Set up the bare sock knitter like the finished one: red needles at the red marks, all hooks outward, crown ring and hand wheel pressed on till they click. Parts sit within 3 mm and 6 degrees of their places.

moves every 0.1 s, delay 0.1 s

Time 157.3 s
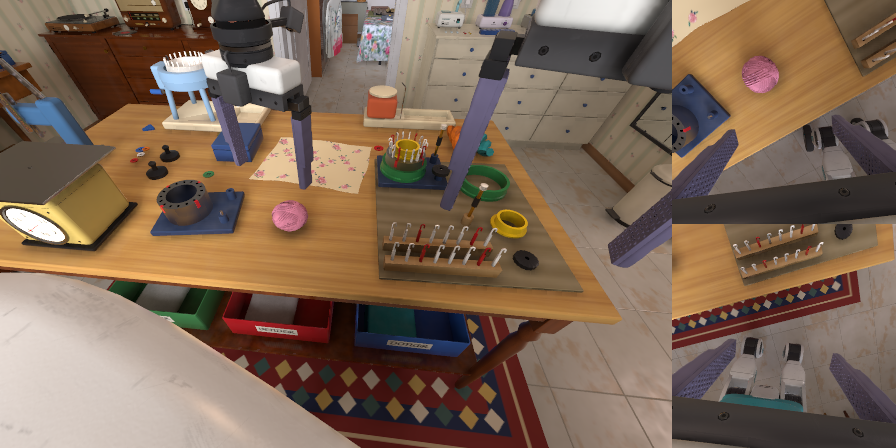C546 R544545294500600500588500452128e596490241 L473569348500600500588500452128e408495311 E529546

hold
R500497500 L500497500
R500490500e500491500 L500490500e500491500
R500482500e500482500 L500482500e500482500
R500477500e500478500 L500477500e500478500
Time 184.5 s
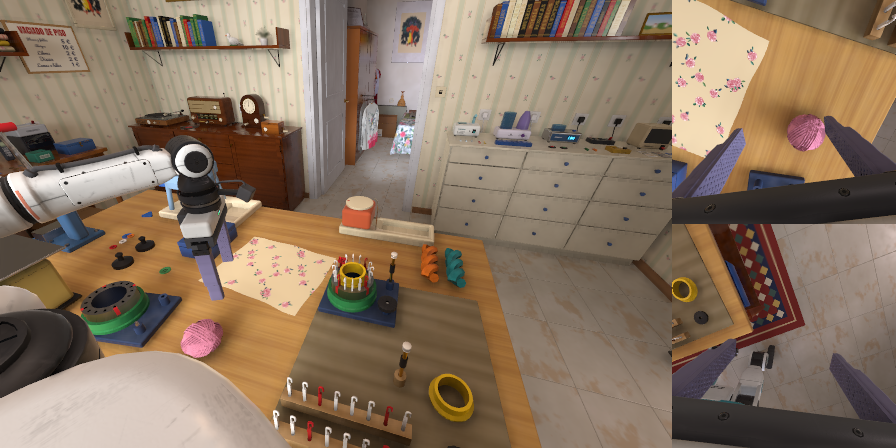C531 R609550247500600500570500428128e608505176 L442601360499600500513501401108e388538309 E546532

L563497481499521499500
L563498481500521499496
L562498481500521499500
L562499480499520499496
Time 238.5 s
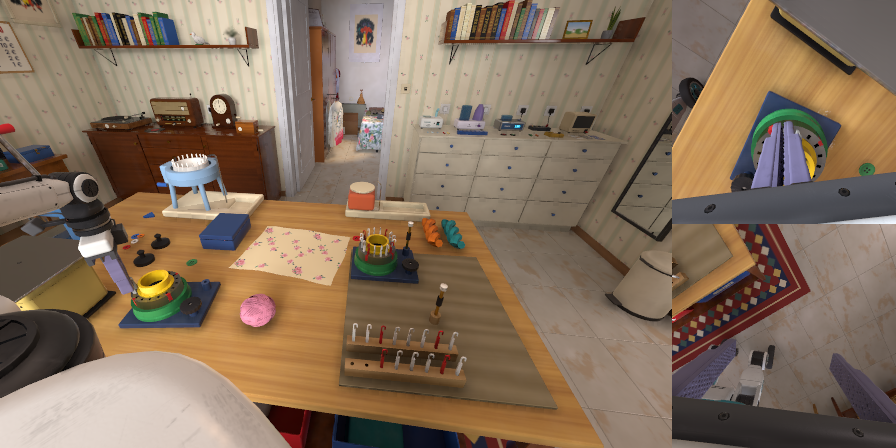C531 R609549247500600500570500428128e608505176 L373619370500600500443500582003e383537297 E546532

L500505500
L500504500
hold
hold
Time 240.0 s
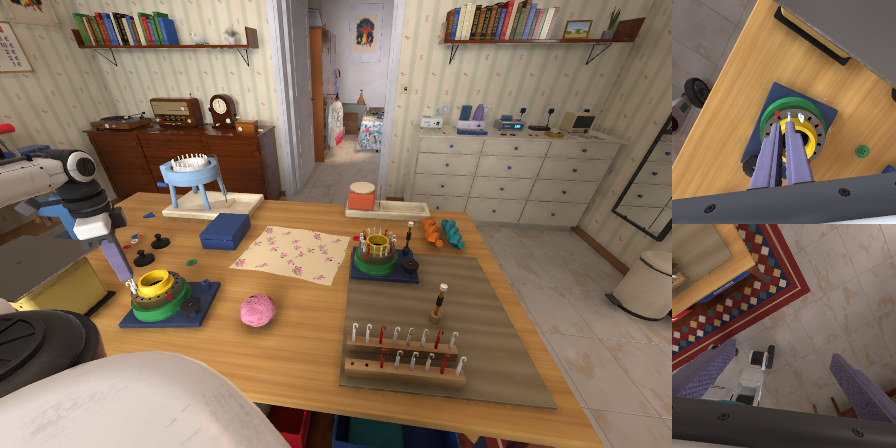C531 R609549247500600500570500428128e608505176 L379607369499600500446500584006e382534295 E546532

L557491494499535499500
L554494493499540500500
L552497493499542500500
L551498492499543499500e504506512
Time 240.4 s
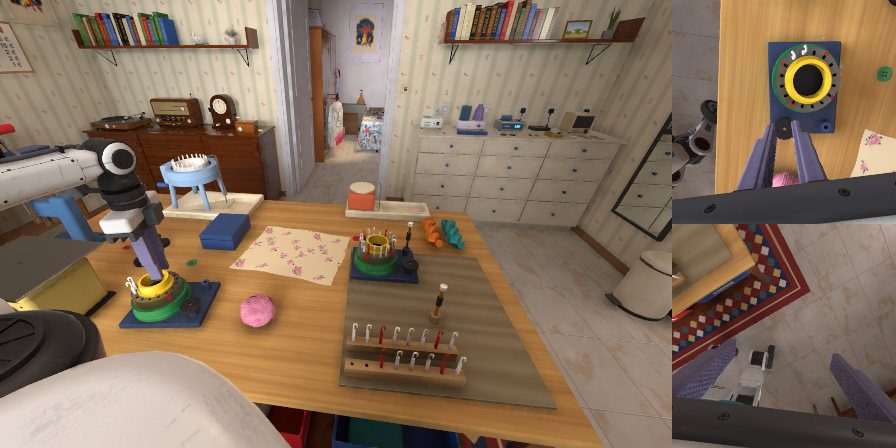C531 R609549247500600500570500428128e608505176 L403603367499600500492500600022e382533295 E546532

L551498491499543499500
L551498491500542499500
L551499490500542499500
L551499489499542499500
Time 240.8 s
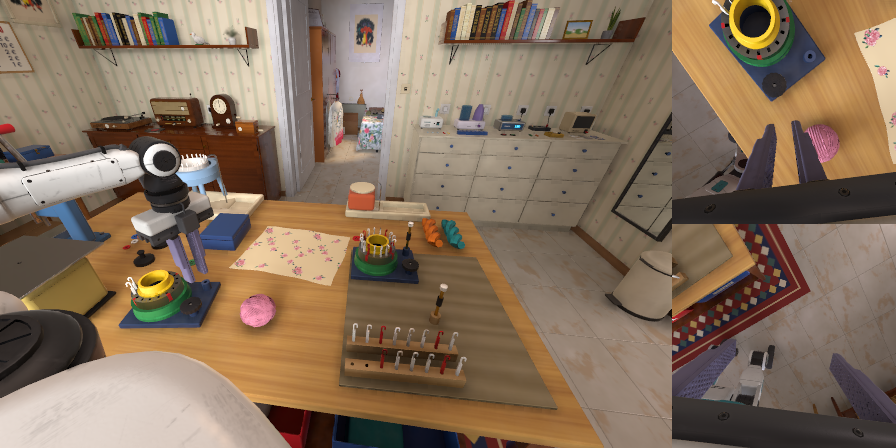C531 R609549247500600500570500428128e608505176 L426602363499600500555500584022e384535301 E546532

L551499489499542500500
L550500488500542500500
L550500487500542499500
L550500487499541499500
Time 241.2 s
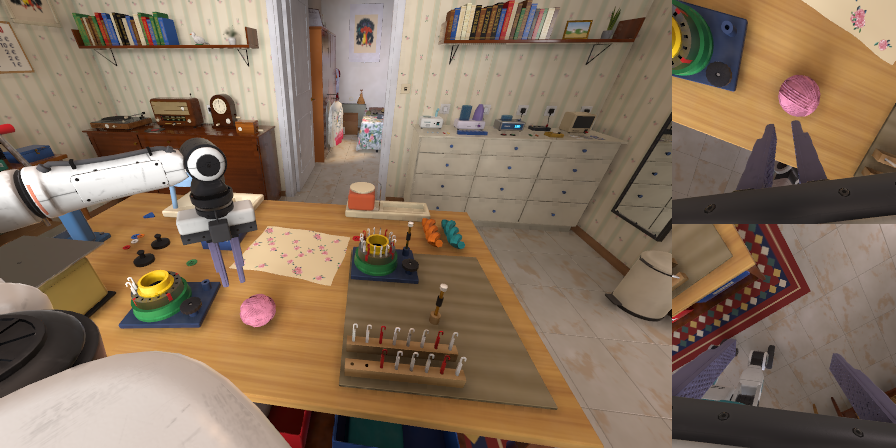C531 R609549247500600500570500428128e608505176 L448601358499600500594501533022e390536311 E546532

L550501486499541500500
L549502485500542500500
L549502485500542499500
L549502484500542499500
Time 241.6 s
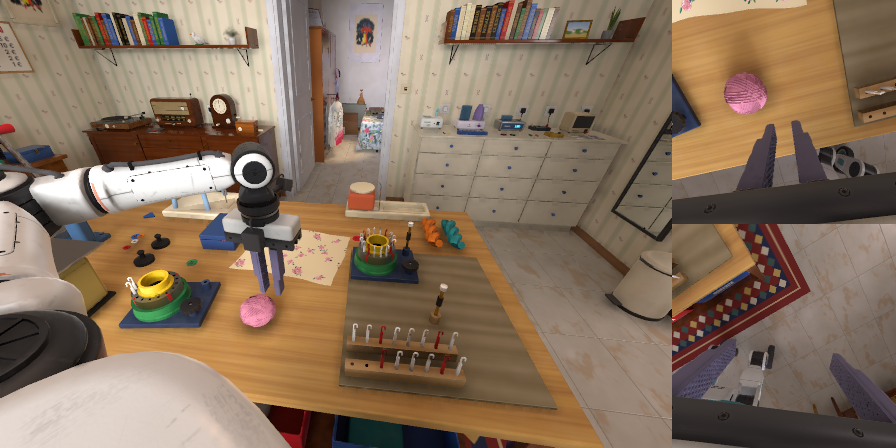C531 R609549247500600500570500428128e608505176 L470602352499600500595501470022e401539324 E546532

L549503483500542500500
Re500500501 L549504483500542500500e541506526
L548505483499542499500
L548506482500541499500
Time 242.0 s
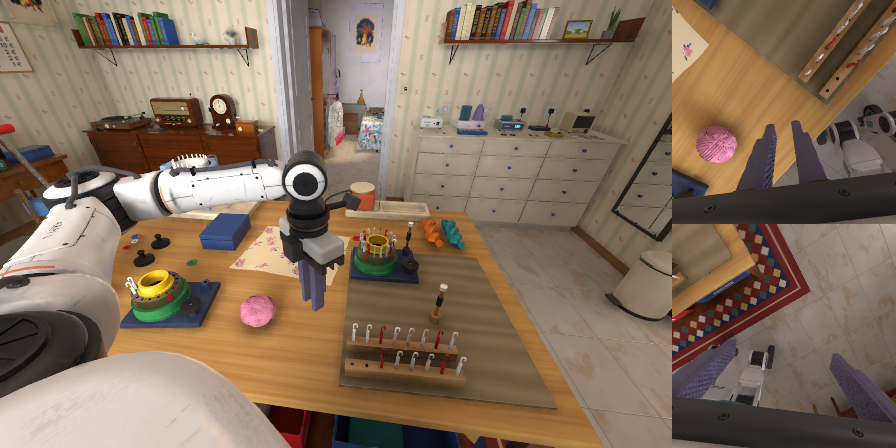C531 R609549247500600500570500428128e608505176 L492603344499600500558501418022e418543337 E546532

L551510479500539500500
L553514477500535500500
L548519479500524499500
L539523482500513499500e539509504
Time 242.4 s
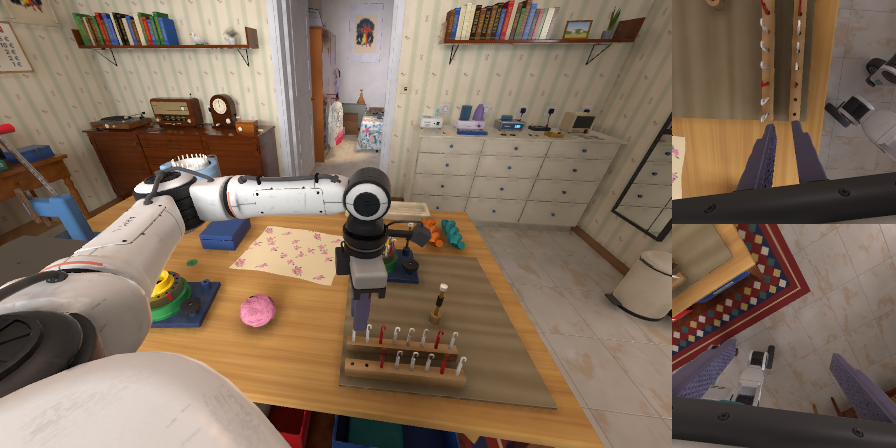C531 R609549247500600500570500428128e608505176 L514607335499600500502500400022e441547345 E546532

L524523489500505499500
L511518495
L503510499
hold
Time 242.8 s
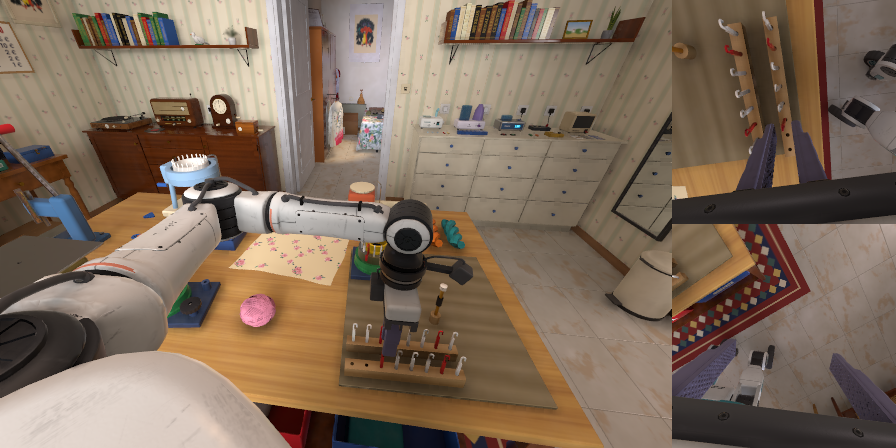C531 R609549247500600500570500428128e608505176 L526617330499600500490500401022e453551346 E546532

hold
hold
L500511499
L500523499
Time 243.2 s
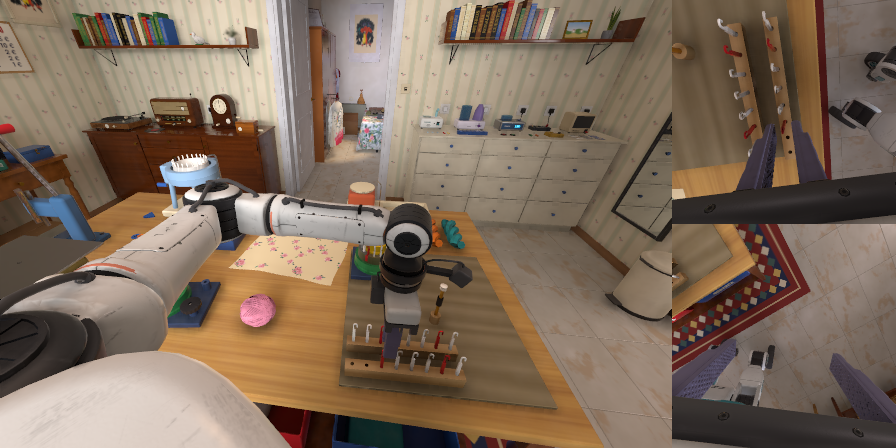C531 R609549247500600500570500428128e608505176 L526617330500600500490500400022e452551346 E546532

L500526499
L500522500
L500513500
hold
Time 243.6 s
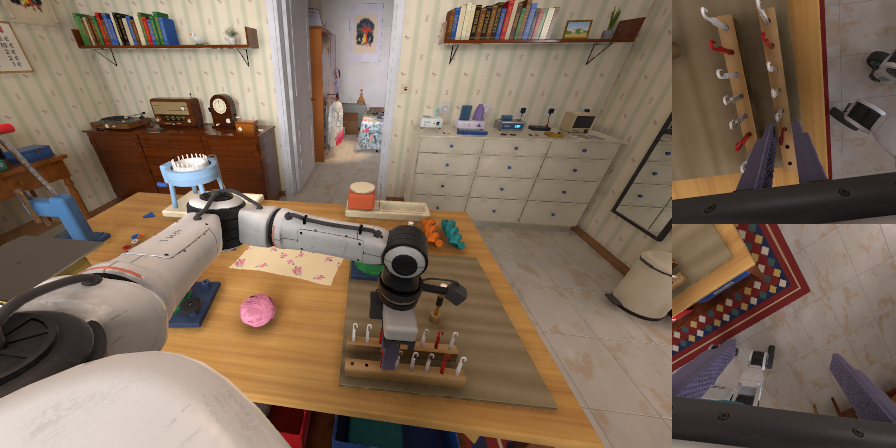C531 R609549247500600500570500428128e608505176 L526627330500600500490500400022e453556345 E546532

L500500500
L500500500500500500478
hold
hold
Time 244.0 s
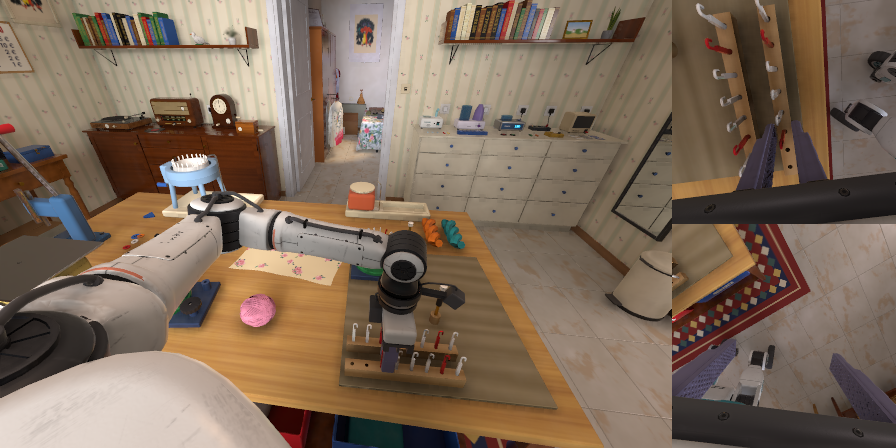C531 R609549247500600500570500428128e608505176 L526628330500600500490500400020e453556345 E546532

hold
hold
hold
L500490500
L499478500
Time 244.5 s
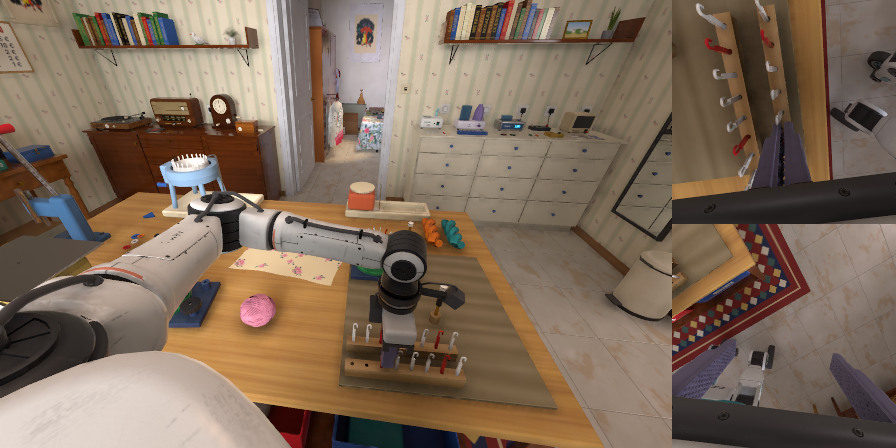C531 R609549247500600500570500428128e608505176 L526628330500600500490500400003e453556345 E546532

L497467502500499500500
L492462504500497500500
L480461510500490500500
L468464515500481501500
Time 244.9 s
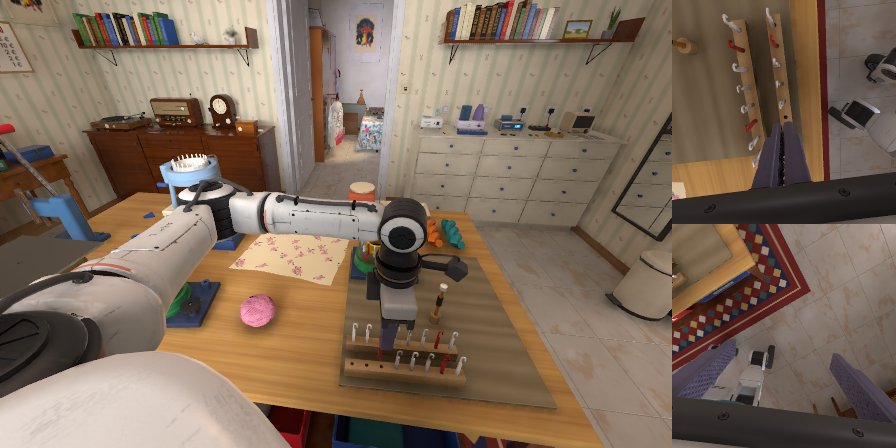C531 R609549247500600500570500428128e608505176 L523613331501600500494500400003e450551346 E546532

L460471518499471501500e460484495
L457479520499463501500e455487491
L456484519500459500500e457489488
L456488518500459501500
